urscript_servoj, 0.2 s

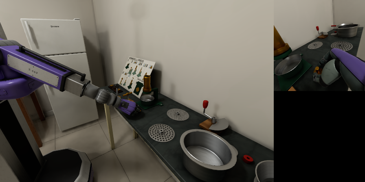R joints 17 64 74 64 -15 -8, 718 -119 32, 55 52 -66, 68 -73 -1, 9, tips 15 27 122, 15 67 123, 6 37 87, -9 31 78, -18 32 70. Torso joints 698. Base. Camera 594 -784 447, 17 90 -40, 98 -20 -3
servoj([0.3031, 1.1133, 0.074, 1.1115, -0.2555, -0.1474])
rq_move(230)
set_thumb([0.015, 0.027, 0.122])
set_index([0.015, 0.067, 0.123])
set_middle([0.006, 0.037, 0.087])
set_ring([-0.009, 0.031, 0.078])
set_little([-0.018, 0.032, 0.070])
set_torso([0.698])
set_base([0.000, 0.000, 0.0000])

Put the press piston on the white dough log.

servoj([0.3031, 1.1137, 0.074, 1.1084, -0.2544, -0.1452])
rq_move(233)
set_thumb([0.015, 0.030, 0.121])
set_index([0.016, 0.064, 0.122])
set_middle([0.006, 0.036, 0.087])
set_ring([-0.009, 0.031, 0.077])
set_base([0.000, 0.000, 0.0001])
